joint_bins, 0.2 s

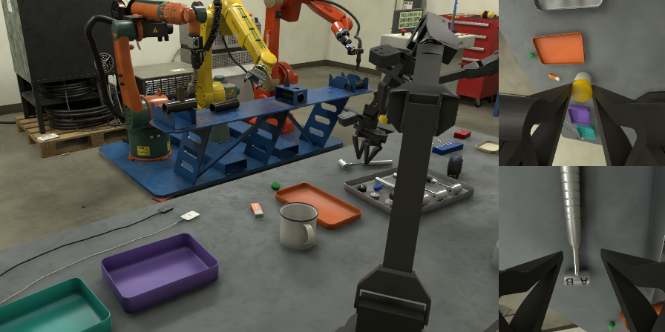R joints 24 34 78 7 60 -38, 529 -231 34, 9 17 -98, -86 51 1, 46. L joints 66 22 48 -21 112 131, 297 96 292, 27 19 -94, -92 32 -20, 23. Camera -165 997 582, 64 -66 -39, -72 -70 1

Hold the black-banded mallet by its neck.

132 113 140 125 135 99 179 128 128 128 128 128 128 51
